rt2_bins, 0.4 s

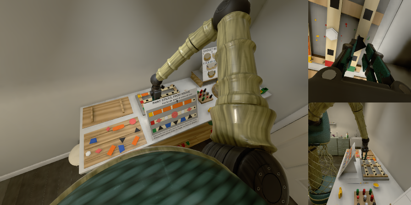R 668 -332 95, -1 1 -100, -100 8 1, 26. Base. Head -27 50. Camera 120 -36 819, 58 -29 -76, -45 -89 0

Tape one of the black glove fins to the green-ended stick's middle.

0 123 80 117 127 127 126 199 128 128 128 128 128
